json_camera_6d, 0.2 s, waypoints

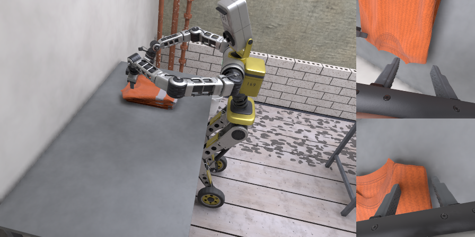R -258 -326 1782, -50 76 41, 17 -38 91, 60. L -255 -211 1473, -18 40 90, -22 87 -43, 60. Base. Camera 1778, 10 -77 -63
{"right": {"position": [-0.258, -0.326, 1.782], "rotation": [-0.848, -0.527, -0.062, 0.166, -0.375, 0.912], "gripper": 0.060}, "left": {"position": [-0.255, -0.211, 1.473], "rotation": [0.959, 0.277, 0.066, -0.223, 0.874, -0.431], "gripper": 0.060}, "base": [0.000, 0.000, 0.000]}

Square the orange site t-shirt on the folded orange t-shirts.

{"right": {"position": [-0.258, -0.320, 1.789], "rotation": [-0.848, -0.526, -0.061, 0.166, -0.374, 0.912], "gripper": 0.060}, "left": {"position": [-0.255, -0.211, 1.473], "rotation": [0.959, 0.277, 0.065, -0.223, 0.875, -0.430], "gripper": 0.060}, "base": [0.000, 0.000, 0.000]}
